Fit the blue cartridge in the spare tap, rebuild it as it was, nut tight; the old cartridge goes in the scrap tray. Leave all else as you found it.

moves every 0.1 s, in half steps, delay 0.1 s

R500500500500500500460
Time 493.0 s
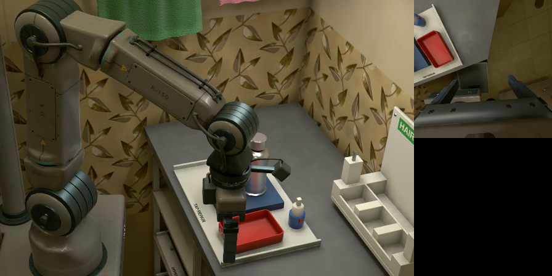C534 R519709479500600499506499400110e442626514

R503494512500498500460
R507484531502496500460
R511470557502494500484
R515462576500492500500
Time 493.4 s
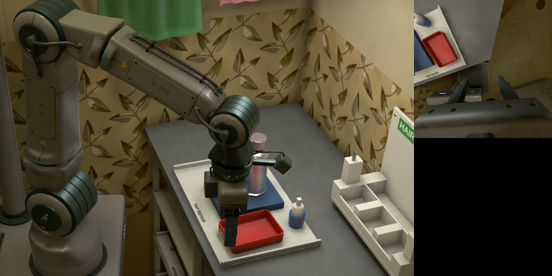C534 R520708482501600500508500400065e442626514

R519462590500492500500
R520470596500490502500
R521480600500490502500
R521490602500490500500
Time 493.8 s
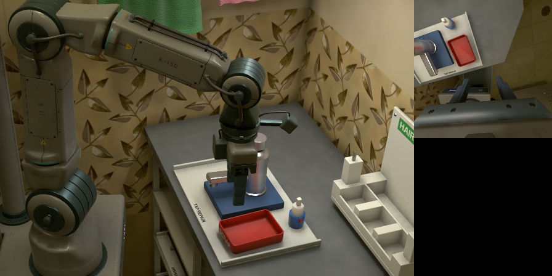C534 R524700502500600500515500401058e439626516

R521498602502490500500
R521500602502490500500
R523500601500490500500
R521500602500490500500
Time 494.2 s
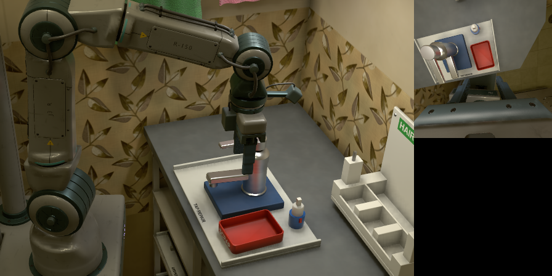C534 R529699525500600500522500402058e442626517

R521502602500490500500
R521500602502490500500
R519500592502490500500
R515502576500492500500
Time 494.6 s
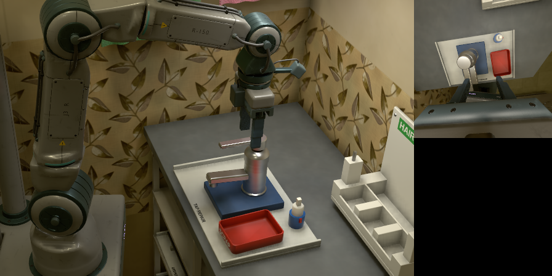C534 R533699547500600500529500404058e450627518

R512508553500494500500
R507518531
R503516514502498500500
R501508504
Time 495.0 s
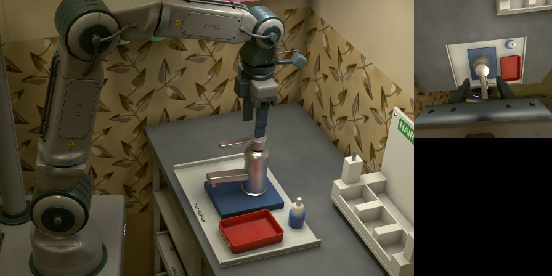C534 R535702557500600500533500405058e456628520

hold
hold
R502500500
R511504504
R520510506
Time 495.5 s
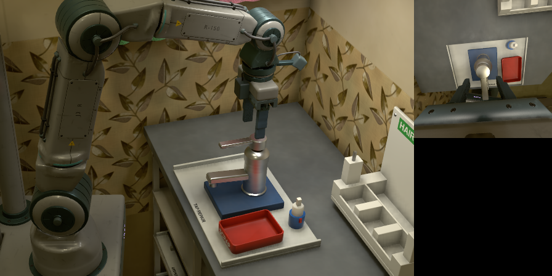C534 R535702557500600500533500406058e457628520

R517522504
R508534500
R502540500
R500540500
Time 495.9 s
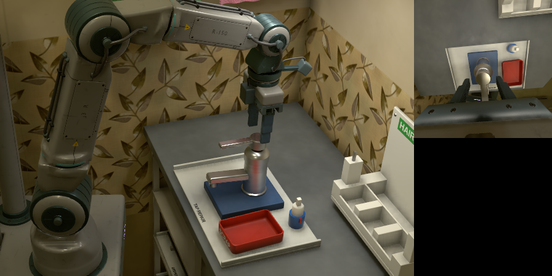C534 R538706558500600500533500406058e461629521

R498528500
R500512500
hold
hold
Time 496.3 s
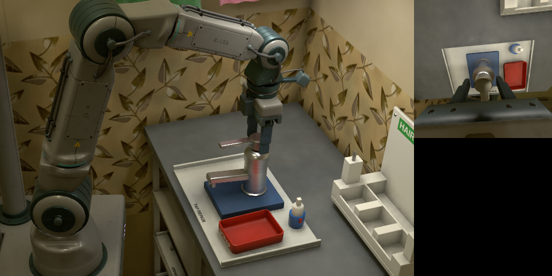C534 R538713558500600500533500406058e463630521

R500500498500500500460
R500500498500498500460
R500500500500500500460
R500500500500500500490
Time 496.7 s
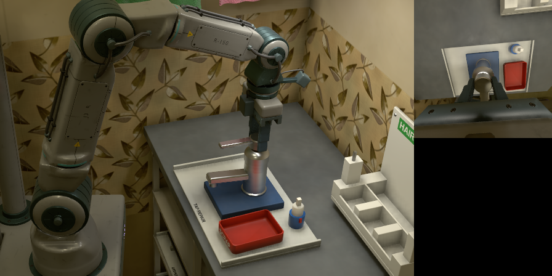C534 R538713558500600500533500406037e463630521

R500498500500500500490
R500488500500500500490
R500474500
R500462502
R501460506500500498500
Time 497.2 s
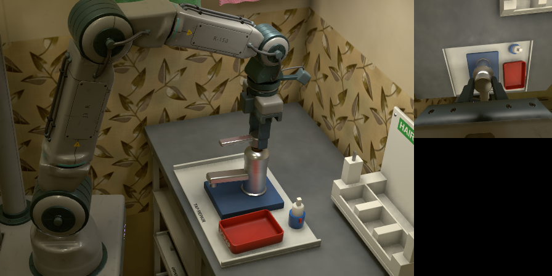C534 R538710558500600500533500406037e462630521

R504464518501500496500
R508472533501500496500
R513486558501500496500
R519498582503500493500
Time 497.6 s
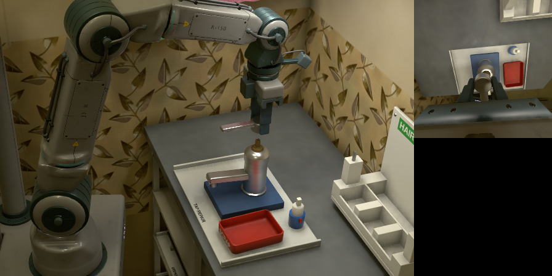C534 R539703561502600501533500406037e461629521

R521510592503500493500
R520520588503500493500
R516538572503500493500
R511556555505500493500
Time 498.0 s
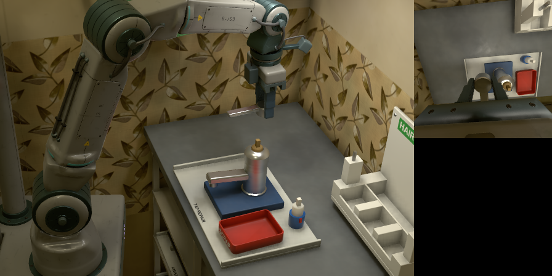C534 R543704579507600502533500406037e470632526

R507576531504500491500
R506594515502500491500
R503602505502500491500
R502604502503500493500
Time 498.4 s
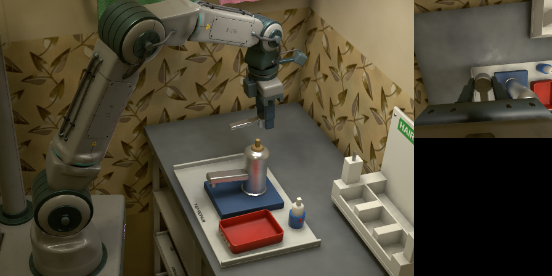C534 R545720588513599504533500406037e475635530

R500598498503500493500e530516505
R500590498e532518507
R500568498502500498500
R498544500
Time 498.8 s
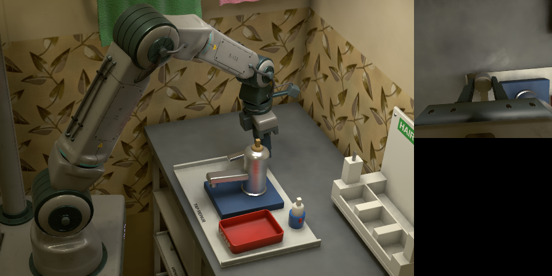C534 R546742588517598506533500406037e481639532

R498520498
R500506500
hold
hold
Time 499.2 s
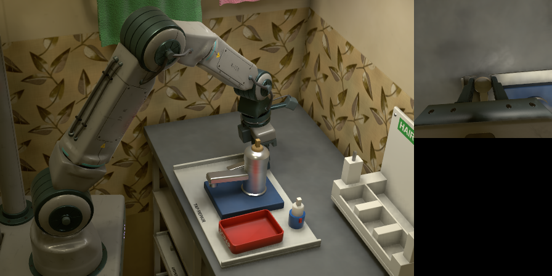C534 R546747588517598506533500406037e484640534

R500500500
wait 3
R500500500500500500513
hold
hold
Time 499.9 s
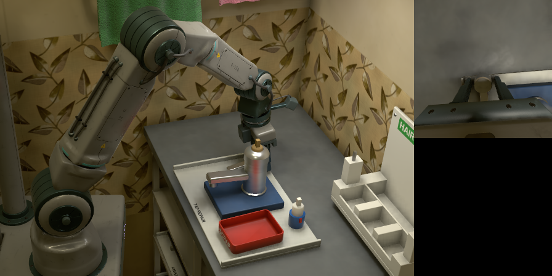C534 R546747588517598506533500406050e484640534

hold
R498490500
R495468497
R493440495500504502500
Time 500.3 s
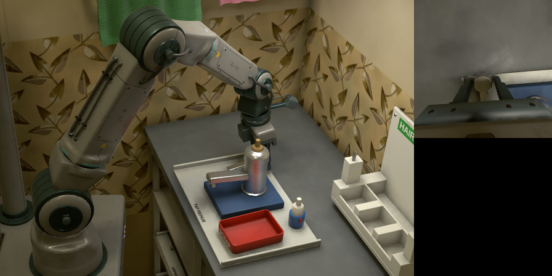C534 R545746588517598506533500406050e483640534

R493412495499514504500
R495394497498522509500
R498388498496526511500
R498392490498528511520
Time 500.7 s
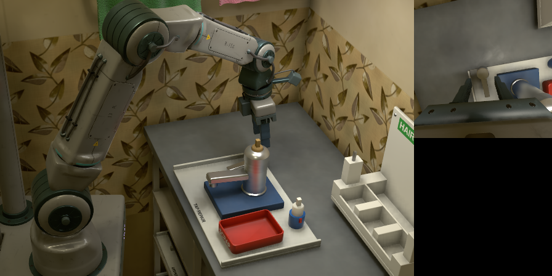C534 R544730587515599504525500403050e476636531

R495404477498528509500
R492422457498526509500
R489444435500524508500
R485466415500524510500
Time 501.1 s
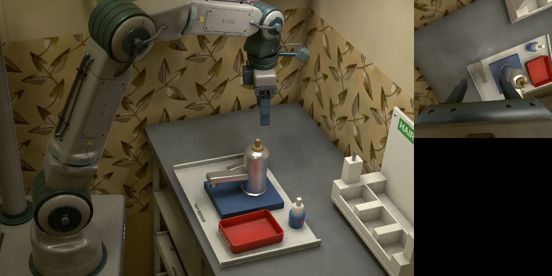C534 R542708581507600500502500400070e470633529

R482484404500526510500
R484502411500524508500
R486518431499520506500
R490532457501516504500
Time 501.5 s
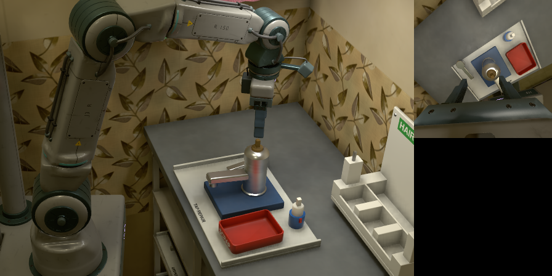C534 R539705562501600500485500401070e462630523

R497544480500514502500
R501540494500510500500
R500522498498506500500
hold
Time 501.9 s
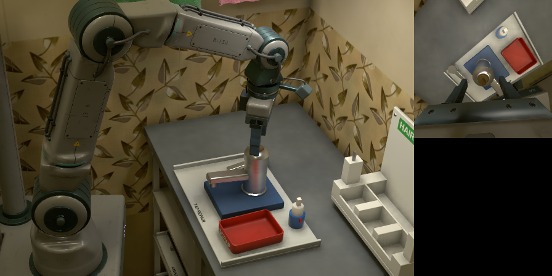C534 R538713558500600500476500403070e462630522

R500500500500500500500
hold
R500506500
R500518500
R500530500
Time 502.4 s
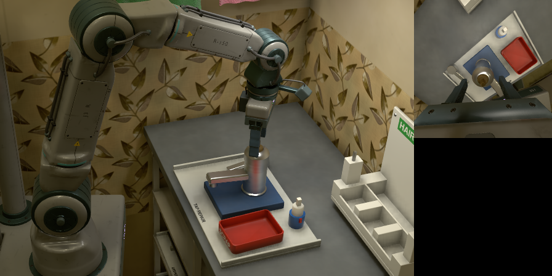C534 R538714558500600500475500403070e462630522

R500536500
R500530500
R500518500
R500508500
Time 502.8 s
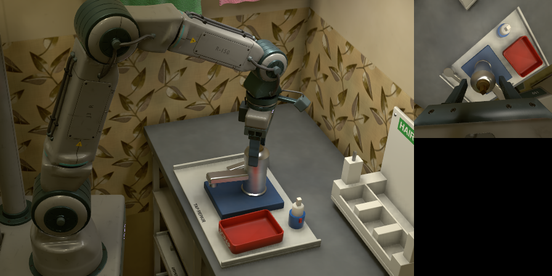C534 R538721558500600500475500403070e465631522

hold
hold
R500500500500500500460
R500500500500500500460
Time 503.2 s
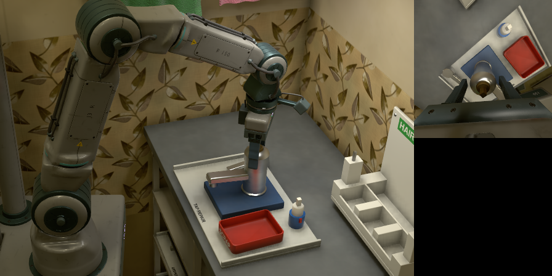C534 R538722558500600500475500403070e465631522

R500500500500500500490
R500500500500500500490
R500490500500500500490
R500470500
R500446500500502500500
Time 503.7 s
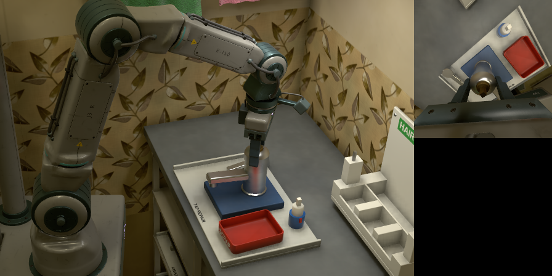C534 R539721558500600500475500403054e465631522

R500430500500506500500
R495432505500510500500
R485450514500512500500
R469470528500514500500
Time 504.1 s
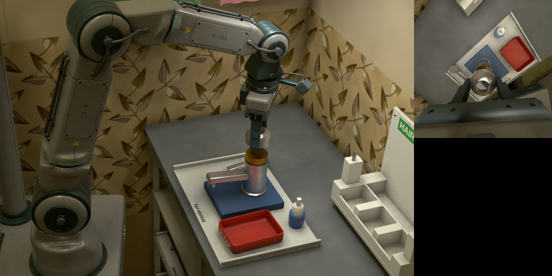C534 R538708558500600500471500404054e461629522

R449486545500518500500
R433498556500522500500
R426508562500524500500
R429520559500524500500
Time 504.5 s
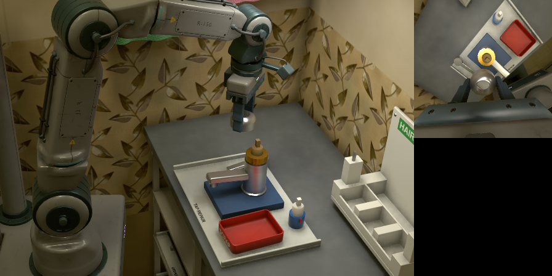C534 R530704565500600500461500408054e454628522

R442536550500522502500
R457556536500522502500
R474580522500524500500
R486594511500526500500
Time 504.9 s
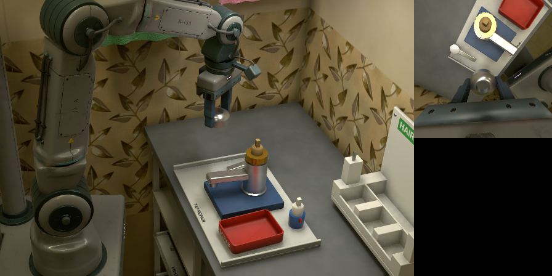C534 R515712577500600500444500417054e451628524

R495602503500526500500
R500604500500524500500
R500600498500518500500
R500586498500512500500
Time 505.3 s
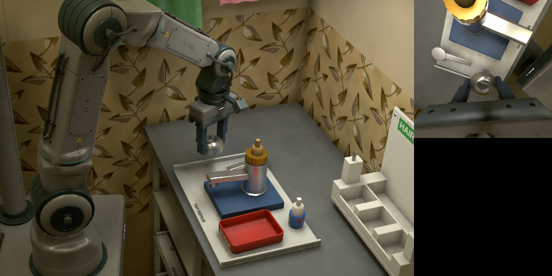C534 R514733579500600500429500429054e459630527

R500564500
R500540500
hold
R500502500
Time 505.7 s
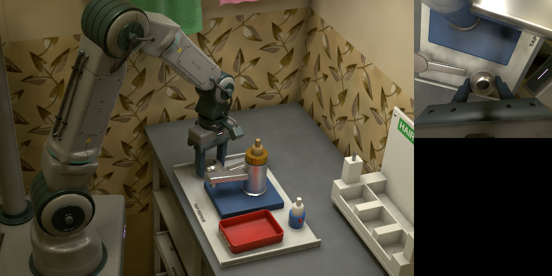C534 R514748579499600500426499433054e467632531

R500500500
hold
R500500500500500500512
hold
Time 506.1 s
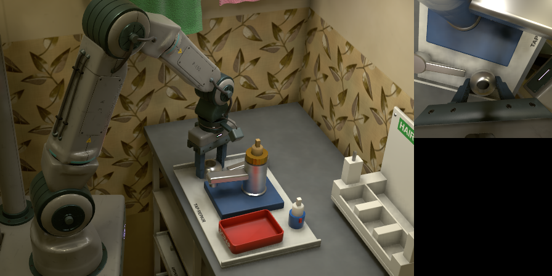C534 R514748579500600500426500433054e467632531

hold
hold
R500490500
R500470500
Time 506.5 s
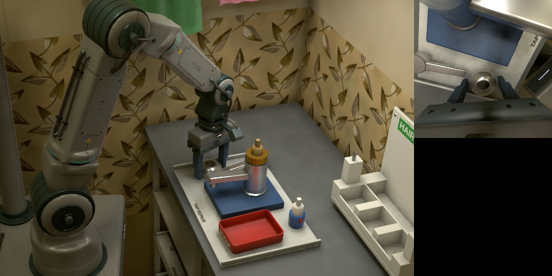C534 R514748579500600500426500433066e467632531

R500444500502508500500
R500420498500526500500
R500404500500544500500
R500396502500556500500
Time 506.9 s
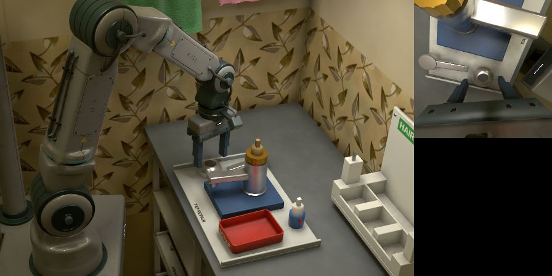C534 R514737579500600500420500439066e461630528

R503396497500560500496
R510404491498558500500
R523416483498554500500
R536434471500552500500
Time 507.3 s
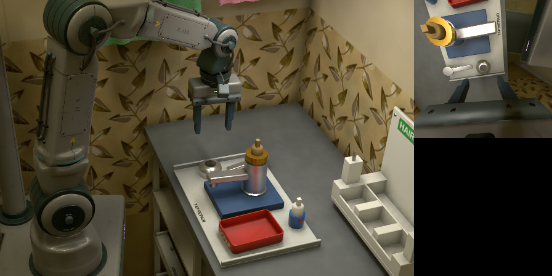C534 R514716578500600500403500478062e451628524

R550454458500552500500
R565476444500554500500
R574492438498556500500
R570500439498554500500
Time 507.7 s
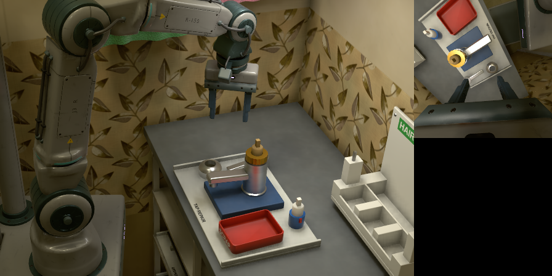C534 R525705570500600500401500517062e452628523

R558508450500546500500
R541522464500538500500
R524536478500532500500
R510544491500528498500
